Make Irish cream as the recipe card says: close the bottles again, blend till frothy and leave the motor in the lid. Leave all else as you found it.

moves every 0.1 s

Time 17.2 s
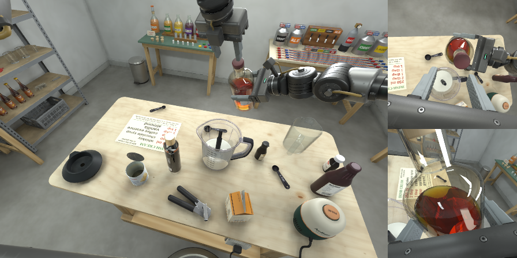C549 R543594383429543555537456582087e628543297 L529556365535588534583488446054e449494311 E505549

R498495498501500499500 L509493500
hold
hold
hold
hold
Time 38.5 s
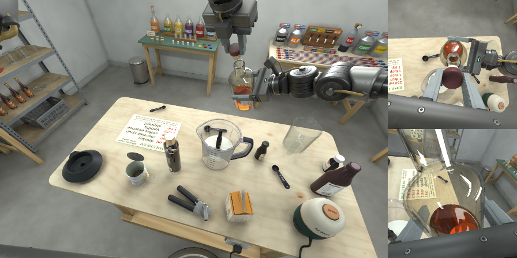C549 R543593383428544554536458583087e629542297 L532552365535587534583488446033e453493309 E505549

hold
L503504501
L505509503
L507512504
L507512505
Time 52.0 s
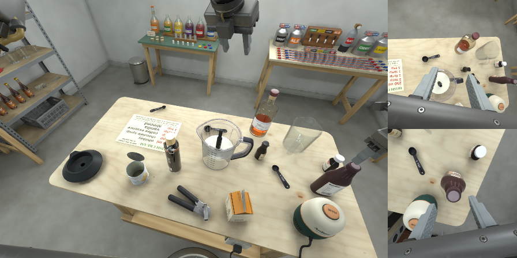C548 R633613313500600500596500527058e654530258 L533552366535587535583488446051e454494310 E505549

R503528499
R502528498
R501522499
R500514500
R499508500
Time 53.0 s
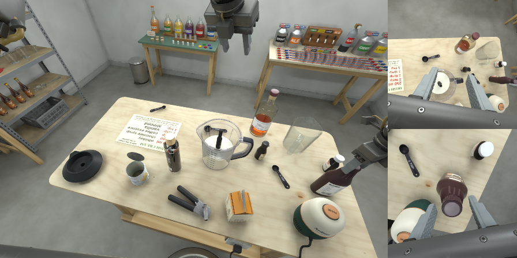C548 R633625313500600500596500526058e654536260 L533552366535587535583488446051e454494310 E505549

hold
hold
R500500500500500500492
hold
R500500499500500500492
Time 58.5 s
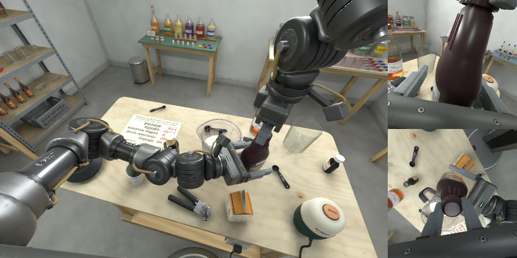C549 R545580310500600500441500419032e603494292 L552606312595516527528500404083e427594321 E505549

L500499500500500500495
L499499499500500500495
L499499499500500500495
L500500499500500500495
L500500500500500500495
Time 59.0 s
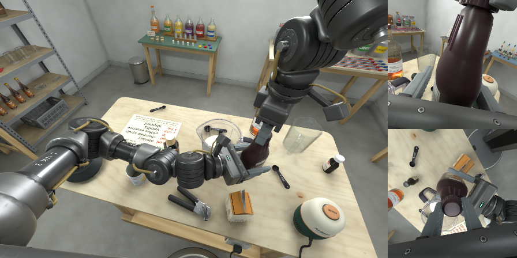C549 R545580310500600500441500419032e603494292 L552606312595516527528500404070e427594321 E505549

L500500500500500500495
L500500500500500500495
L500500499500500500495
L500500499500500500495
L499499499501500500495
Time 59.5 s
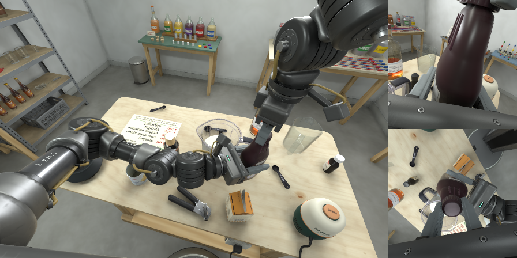C549 R545580310500600500441500419032e603494292 L552606312595517527528500404058e427594321 E505549

L499499500501500500495
L500500500500500500495
L500500500500500500495
R500498499499499500500
L500500499500500500495
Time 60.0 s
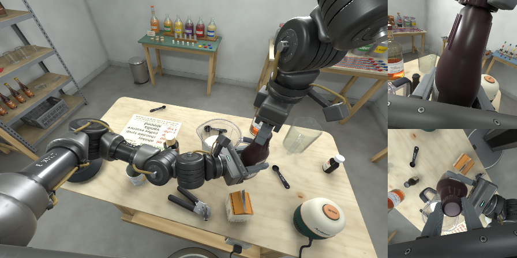C549 R545580310500600501440500420032e603494292 L552606312594516528529501404052e427595320 E505549

hold
hold
hold
R499498499500492500500
R499498499500484500500
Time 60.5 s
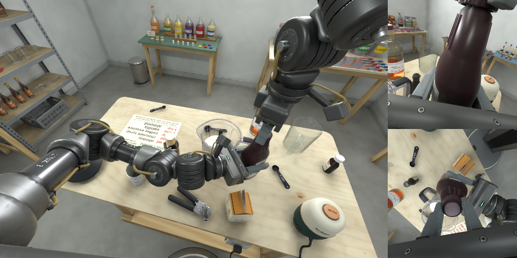C549 R545580310500600501443500418032e603494292 L552606313594516529530501404052e427595320 E505549

R500498499499470500500
R500498499499458500500e500498499
R500498499500450500500
R499498499500448500500e499496497 L500500499500502500500
R499498500500447500500
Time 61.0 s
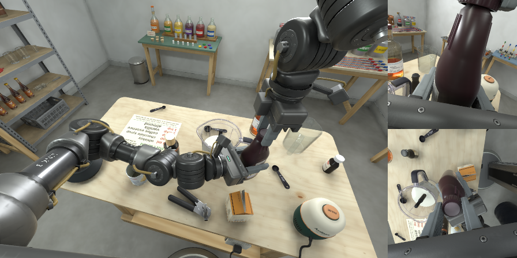C549 R545580310500600500509500400032e602494292 L552606312595516528528501404052e427595320 E505549

R499497500500447500500
R500497500500447501500e501497497
R500498500500447501500
R500498499500448501500
R499498499501447501500e500497497
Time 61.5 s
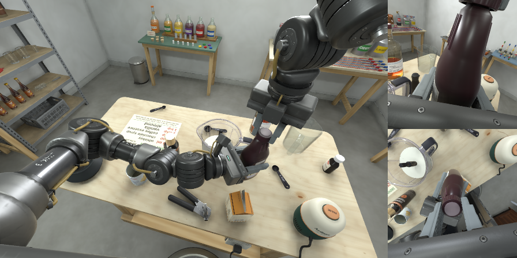C549 R545580310500600499585499448032e602493291 L552606312595517528528500404052e427594321 E505549

R499497500501447501500
R499497500500447501500
R499497500500448501500e501498498
R499498500500448501500
R499498500500447501500e500497497
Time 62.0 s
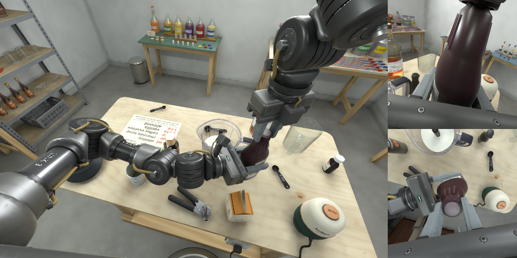C549 R545580310501600499593500536032e601492291 L552607312595517528528500404052e426594321 E505549

R499497499500447501500
R499497499500447502500
R499497499500448502500e502497496
R499498500500447501500
R498497500500447501500
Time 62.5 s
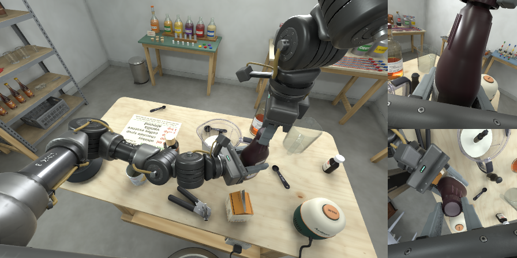C549 R545580310501600500527500596032e601490289 L552606312595517528528500404052e426594321 E505549

R498497499500447501500
R498497499500448501500e501498497
R499498499499449501500
R499498499499453501500e501498497
R499497499499464501500
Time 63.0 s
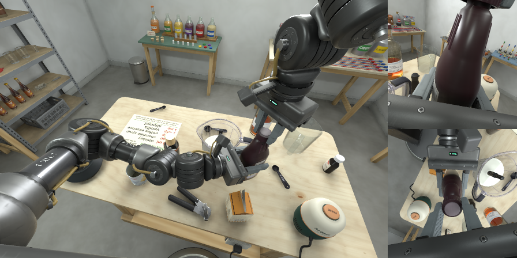C549 R545580310501600501442500581032e601489289 L552606312595516528528500404052e426595321 E505549

R499497499499477501500
R499498499499488501500
hold
hold
hold
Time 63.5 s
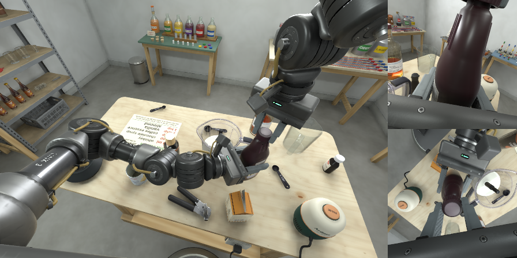C549 R545579310500600500425500566032e601489289 L552606312595516528528500404052e427594321 E505549

R499498499499489501500
R499497499499478501500
R499495499499477501500e500496497
R500494499500484500500e499495496
R500496499e499496497
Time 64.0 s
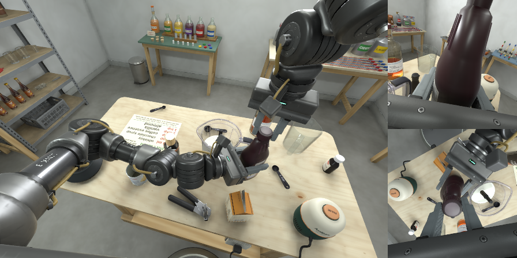C549 R545578310500600500410500543032e601488288 L552607312595517528528501404052e427595320 E505549

R500498499500498500500e499499499
hold
hold
hold
R499495499
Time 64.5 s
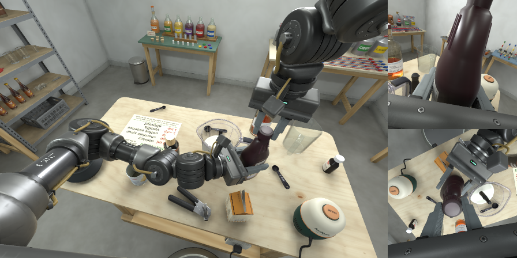C549 R545578310500600500409500542032e601488287 L552607312595517528528501404052e427595320 E505549

R499489499
R499481499
R500477499
R500479499
R500484499
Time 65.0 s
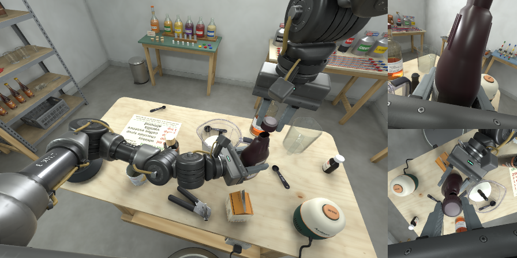C548 R545569310499600500409500542032e601484283 L552607312595517528528501404052e427595321 E505549

R500492499
R500497500
hold
hold
hold
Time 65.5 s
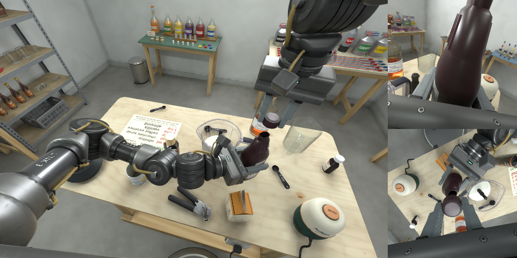C549 R545567310500600500409500542032e601483282 L552607312595517528528500404052e427595320 E505549

L492499497500502500500
L483501494500504500500
L468509490500509500500
L457512487501513500500
L452496493501516500500e446464500
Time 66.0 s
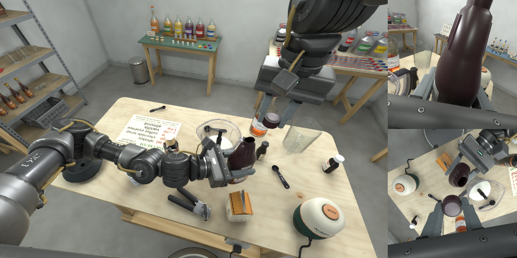C549 R545567310499600500409500542032e601483282 L541610309597517517517501401052e413592319 E505549

L455472502501517500500
L463454510500516500500
L471446512500513500500
L474441511501511500500e472438497
L473441508501510500500
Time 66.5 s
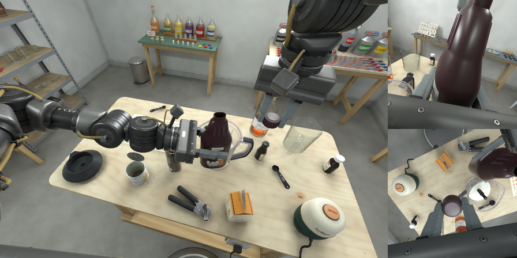C549 R545567310499600500409500542032e601483282 L523589312598517493492501400052e393563319 E505549

L468445503501510500500
L465452498500509500500
L470467496500507500500
L480480497
L491490499
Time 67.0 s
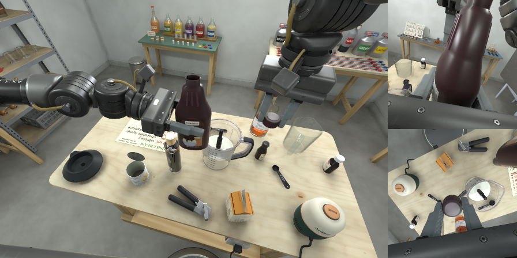C548 R545567310500600500409500542032e602483282 L508570312596517480479501402052e380547312 E505549

L498495500500501500500
hold
hold
hold
L499499499 B500500504
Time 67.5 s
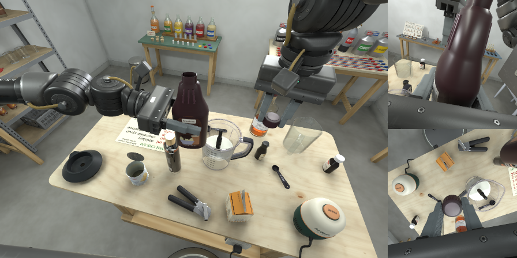C549 R545567310499600500409500542032e601483282 L507569312596517479478501402052e379547311 E505549

B500500514
B500500530
B500500546
R497499500 L497499500 B500500560
B500500568
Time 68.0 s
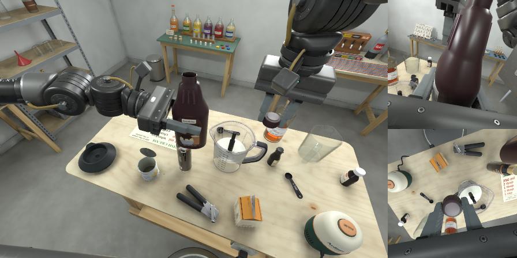C549 R544567310499600500409499542032e600483282 L507569312596517479479501402052e378547311 E505549

R496499499 L496499499 B500500573
R499500498500499500500 B500500575
B500500573
B500500566
B500500556
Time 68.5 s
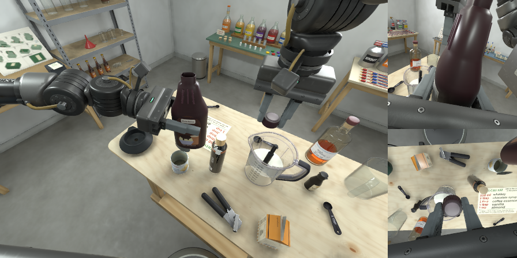C549 R544567310500600499409500541032e601483282 L507569312596517479479501402052e379547311 E505549

B500500543
B500500528
B500500512
R503500499 L504499499
hold
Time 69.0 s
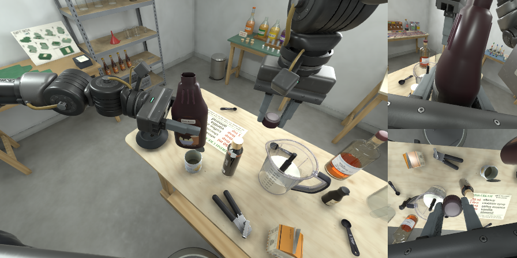C549 R545567310500600499409500541032e601483282 L507569312596517479479501402052e379547311 E505549

hold
hold
hold
hold
hold
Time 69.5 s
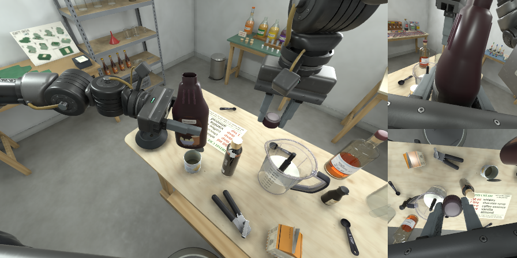C549 R545567310499600499409500541032e601483282 L508569312596517479479501402052e379547311 E505549

hold
hold
R503505503499504501500
R506512508498510503500
R513525517497521506500
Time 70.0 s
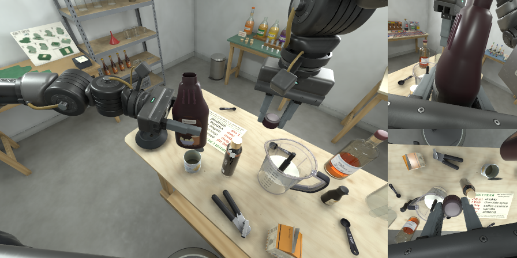C548 R546569312498600498411499547032e603485284 L508569312596517479479501402052e379547311 E505549

R520535526495531508500
R523542533494539507500
R521543538494542506500
R515543542494543504500e510538522
R510542545494543502500e500535523
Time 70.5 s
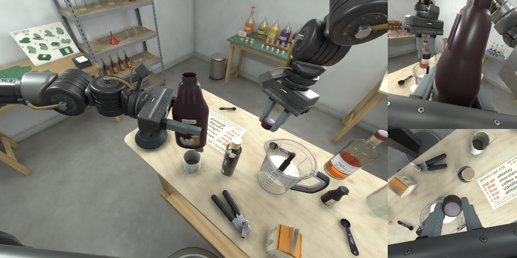C549 R555589328483598494458499591032e613505293 L507569312596517479479501402052e378547311 E505549

R507541547495542499500
R507540549496540497500
R509540550497539495500
R513540549497539494500
R519540544498537493500
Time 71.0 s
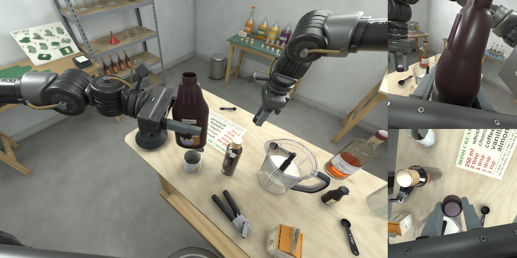C549 R560610353485599497528507596032e606522307 L508569312596517479479501402052e379547311 E505549

R524542539498534493500
R529546529499529493500
R531550518500524493500
R527554509501517494500
R522558503501512495500
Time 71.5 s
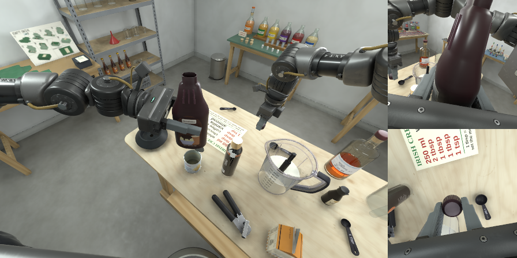C549 R574635366496600498570504572032e600540314 L508569312596517479479501402052e379547311 E505549

R514559500501508497500
R508558499501506497500
R503551500
R500542500501502499500
R500533500
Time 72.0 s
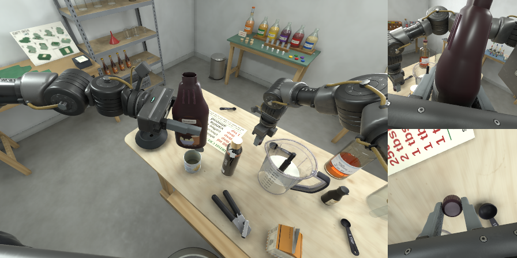C549 R579662366500600499577501564032e595560315 L508569312596517479479501402052e379547311 E505549

R500526499
R500519499
R500514499
R499508500
R499505500
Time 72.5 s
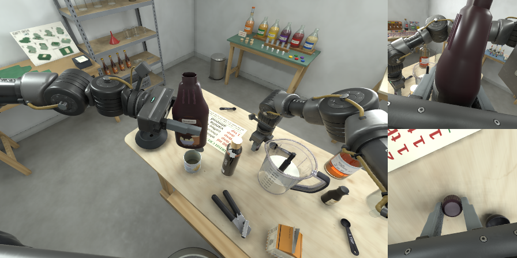C549 R578672366500600500577500564032e592568315 L507569312596517479479501402052e379547311 E505549

R499502500
R500502499
hold
hold
R500500499
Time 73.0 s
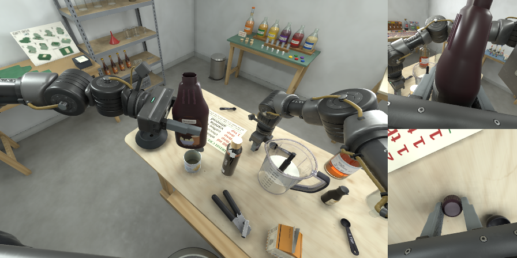C548 R579672366500600500577500564032e592568316 L508569312596517479479501402052e379547311 E505549

R500499499499500500524
hold
hold
hold
hold
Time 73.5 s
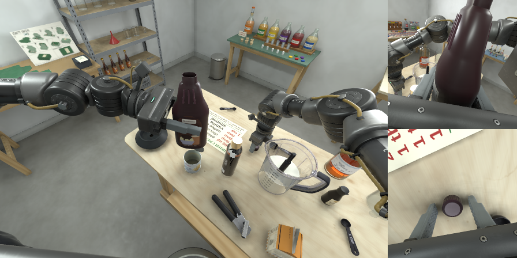C549 R578672366500600499577500564056e592568315 L508569312596517479479501402052e379547311 E505549

hold
R500492500
R501482501501500501500
R503468506501499502500
R509458512501498504496
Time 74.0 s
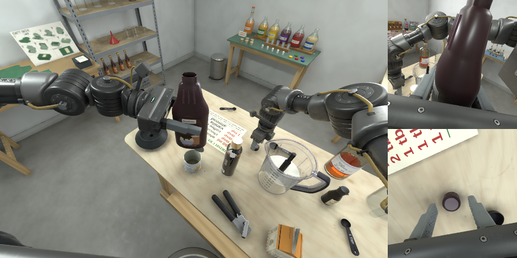C549 R579665366499600500576501564056e595563315 L508569312596517479479501402052e379547311 E505549

R522457520501495507500
R535465522503492511491
R546478506506489515500
R551487486510487517500
R551493470514486517500
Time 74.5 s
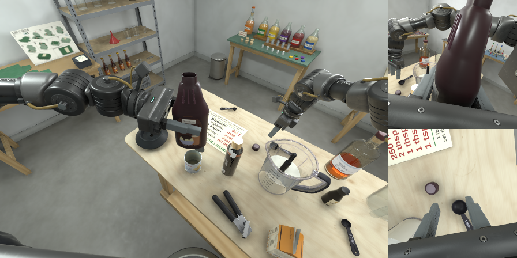C549 R597650371479597506565509576047e614554308 L508569312596517479479501402052e380547310 E505549

R544492466518486516500
R529492474516489512500
R516494487512493507500
R503497497506496504500
R500500500
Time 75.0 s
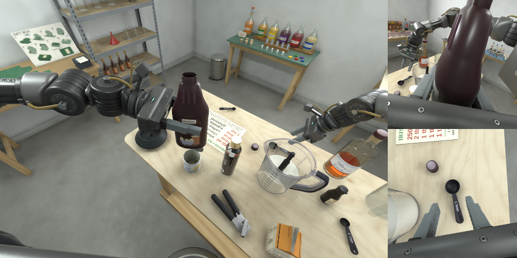C548 R610647361459588523550501587047e638554289 L507568312596517479479501402052e378547312 E505549

hold
hold
hold
hold
hold
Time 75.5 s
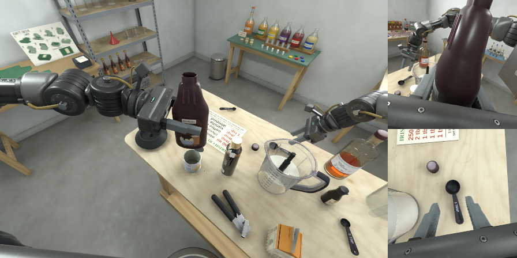C548 R610647361459588523549501587047e638554289 L507569312596517479479501402052e378547311 E505549

hold
R499499500
hold
hold
hold
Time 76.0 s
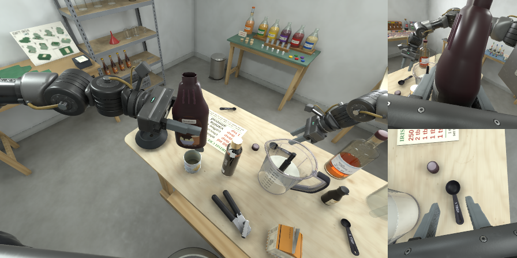C549 R610647361459588522549501587047e638554288 L507569312596517479479501402052e379547311 E505549

hold
R500506499
R501513499
R503525497
R504533497
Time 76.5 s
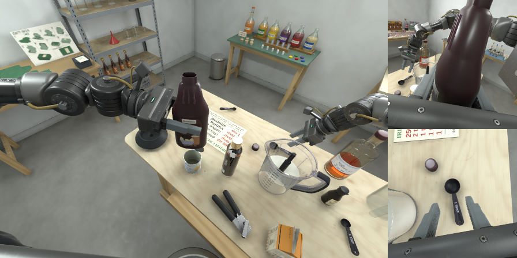C549 R611652361459588522550501587047e638557289 L508569312596517479479501402052e379547311 E505549

R503537497
R502535499
R500528499
R499522499
R500514499
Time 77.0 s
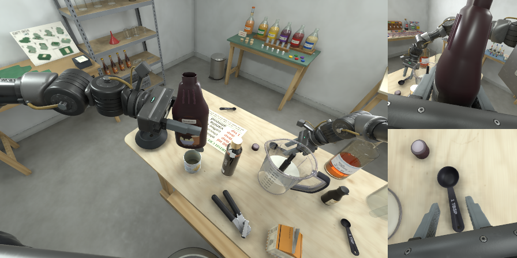C549 R611668360459588522549501587047e633568291 L507569312596517479479501402052e379547311 E505549

R500508500
R500503500
hold
hold
R500499499501501500496
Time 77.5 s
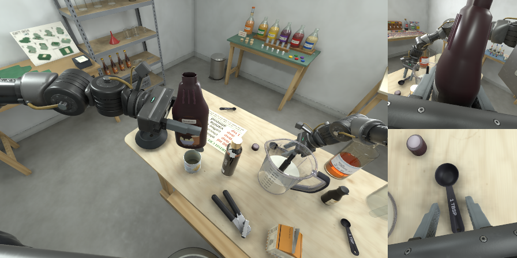C549 R611670360459588522549501587047e632570292 L507569312596517479479501402052e379547311 E505549

hold
R501500499500500500500
R500500500500499500496
hold
R499499500500500500496
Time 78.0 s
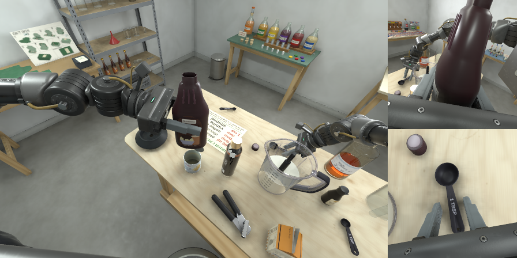C549 R612671360459588523550501587039e633570291 L507569312596517479479501402052e379547311 E505549

hold
R500499500500500500496
hold
R500500500500500500496
hold
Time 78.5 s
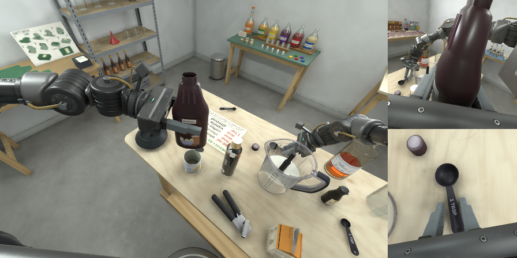C549 R611670360459588523550501587027e633570292 L507569312596517479479501402052e379547311 E505549

R500500499500500500496
hold
R500499499500500500496
R500499500
R500499500500500500496
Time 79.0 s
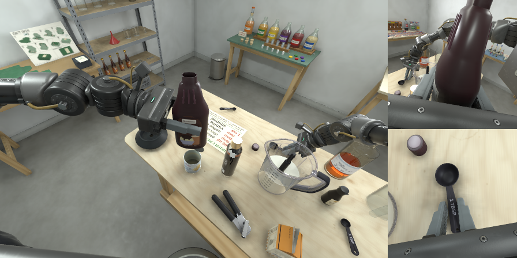C549 R611670360459588523550501587019e633570291 L507569312596517479479501402052e379547311 E505549

R500500500
R500500499500500500496
hold
R500500499500500500496
R500500500
